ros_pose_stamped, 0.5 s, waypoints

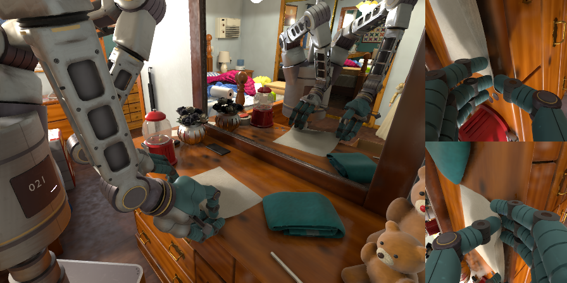R 701 9 47, 45 56 -69, -49 -49 -72, 0, tips 0 -6 227, 37 1 229, 0 20 237, -37 21 234. L 505 189 27, 49 51 -71, -64 -34 -69, 0, tips 0 9 228, 37 -28 235, 0 -16 231, -37 -28 235. Camera 748 -548 562, -7 90 -42, 100 7 -1
right_pose: {position: {x: 0.7007, y: 0.0093, z: 0.0474}, orientation: {x: -0.856, y: 0.337, z: -0.116, w: 0.374}}
right_gripper: {position: 0.0000}
right_thumb: {thumb_x: 0.0000, thumb_y: -0.0057, thumb_z: 0.2270}
right_index: {index_x: 0.0368, index_y: 0.0014, index_z: 0.2292}
right_middle: {middle_x: 0.0000, middle_y: 0.0200, middle_z: 0.2369}
right_ring: {ring_x: -0.0368, ring_y: 0.0205, ring_z: 0.2343}
left_pose: {position: {x: 0.5047, y: 0.1894, z: 0.0267}, orientation: {x: -0.813, y: 0.439, z: -0.103, w: 0.369}}
left_gripper: {position: 0.0000}
left_thumb: {thumb_x: 0.0000, thumb_y: 0.0091, thumb_z: 0.2280}
left_index: {index_x: 0.0368, index_y: -0.0278, index_z: 0.2347}
left_middle: {middle_x: 0.0000, middle_y: -0.0162, middle_z: 0.2311}
left_ring: {ring_x: -0.0368, ring_y: -0.0275, ring_z: 0.2346}

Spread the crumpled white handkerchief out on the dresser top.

right_pose: {position: {x: 0.7003, y: 0.0097, z: 0.0476}, orientation: {x: -0.858, y: 0.338, z: -0.112, w: 0.369}}
right_gripper: {position: 0.0268}
right_thumb: {thumb_x: 0.0000, thumb_y: -0.0359, thumb_z: 0.2331}
right_index: {index_x: 0.0369, index_y: 0.0257, index_z: 0.2350}
right_middle: {middle_x: 0.0000, middle_y: 0.0260, middle_z: 0.2339}
right_ring: {ring_x: -0.0369, ring_y: 0.0259, ring_z: 0.2346}
left_pose: {position: {x: 0.5035, y: 0.1898, z: 0.0280}, orientation: {x: -0.813, y: 0.440, z: -0.103, w: 0.366}}
left_gripper: {position: 0.0414}
left_thumb: {thumb_x: 0.0000, thumb_y: 0.0408, thumb_z: 0.2319}
left_index: {index_x: 0.0369, index_y: -0.0321, index_z: 0.2348}
left_middle: {middle_x: 0.0000, middle_y: -0.0368, middle_z: 0.2353}
left_ring: {ring_x: -0.0369, ring_y: -0.0319, ring_z: 0.2347}
